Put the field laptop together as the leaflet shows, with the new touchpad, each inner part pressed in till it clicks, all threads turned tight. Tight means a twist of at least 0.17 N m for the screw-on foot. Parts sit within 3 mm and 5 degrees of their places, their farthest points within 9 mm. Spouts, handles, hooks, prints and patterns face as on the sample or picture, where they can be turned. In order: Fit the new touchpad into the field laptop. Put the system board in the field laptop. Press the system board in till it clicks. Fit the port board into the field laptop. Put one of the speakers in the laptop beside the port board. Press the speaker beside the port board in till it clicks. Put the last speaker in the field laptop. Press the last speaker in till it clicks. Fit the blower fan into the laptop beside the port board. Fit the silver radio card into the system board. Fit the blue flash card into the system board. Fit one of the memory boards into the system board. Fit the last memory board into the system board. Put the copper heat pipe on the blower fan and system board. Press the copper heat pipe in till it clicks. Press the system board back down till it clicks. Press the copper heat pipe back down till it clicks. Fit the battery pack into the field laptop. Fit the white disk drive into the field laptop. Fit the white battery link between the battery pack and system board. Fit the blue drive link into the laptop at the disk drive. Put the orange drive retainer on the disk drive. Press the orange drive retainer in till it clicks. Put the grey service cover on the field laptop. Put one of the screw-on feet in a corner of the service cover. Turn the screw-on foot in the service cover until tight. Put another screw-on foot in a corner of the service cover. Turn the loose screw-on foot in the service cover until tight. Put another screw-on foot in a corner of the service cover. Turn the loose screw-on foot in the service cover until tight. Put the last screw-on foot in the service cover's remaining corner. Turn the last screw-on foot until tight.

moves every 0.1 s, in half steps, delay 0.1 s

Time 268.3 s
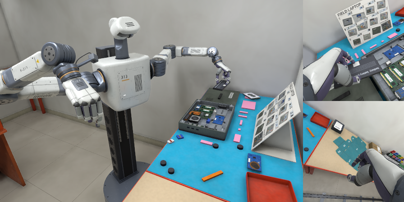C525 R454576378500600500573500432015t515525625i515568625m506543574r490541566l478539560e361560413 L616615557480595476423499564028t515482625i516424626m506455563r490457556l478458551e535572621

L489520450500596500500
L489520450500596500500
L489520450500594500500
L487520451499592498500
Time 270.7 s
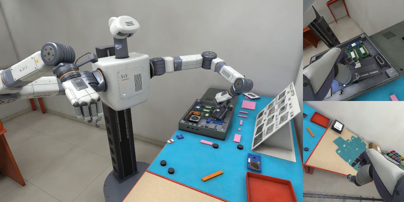C525 R454576378500600500573500432015t515525625i515568625m506543574r490541566l478539560e361559413 L605638515515595527587500451016t516475624i516430625m506456570r490460562l479460556e591576560

Lm500500502r500500502l500500502
L500500500499502503500t500509500i500492500m500500502r500500502
L501504502495504509500m500500502r500500502
L502506504491506515500m500500502r500500502l500500501
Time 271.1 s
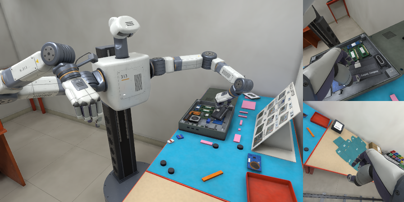C525 R454576378500600500573500432015t515525625i515568625m506543574r490541566l478539560e361559413 L605638515515595527587500451022t515479624i515427626m506456572r490460564l479460558e591576560

L502510505485508522500
L502512505483508527500l500501501
L505512507482510528500
L504510505484510524500
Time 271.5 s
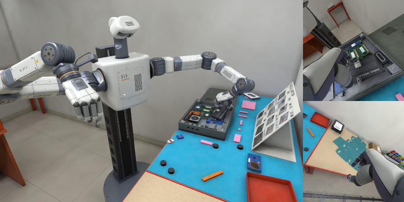C525 R454576378500600500573500432015t515525625i515568625m506543574r490541566l478539560e361559413 L605640516501599517584508446033t515486624i515421626m506456574r490460566l478461559e591577561

L503508503486508519500
L501506502490504513500e502498499
L501504502496502506500
hold
